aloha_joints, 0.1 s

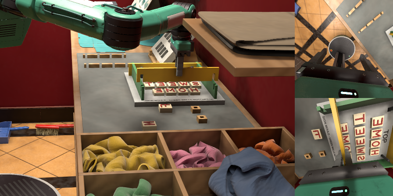R joints 69 75 -72 101 -96 88 -126, 533 -492 111, 1 0 -100, 48 88 1, 9. L joints 103 33 -79 132 110 -95 111, 359 83 284, 0 0 -100, 17 -99 0, 110. Torso joints 611. Base. Camera -551 -1677 636, 58 73 -37, 79 -61 4
[1.791, 0.568, -1.385, 2.301, 1.913, -1.666, 1.934, 1.00, 1.201, 1.312, -1.258, 1.765, -1.672, 1.535, -2.206, 0.08, 0.611, 0.000, 0.000, 0.000]

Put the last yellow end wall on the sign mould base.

[1.791, 0.567, -1.385, 2.300, 1.913, -1.666, 1.934, 1.00, 1.193, 1.334, -1.259, 1.775, -1.673, 1.525, -2.218, 0.00, 0.611, 0.000, 0.000, 0.000]
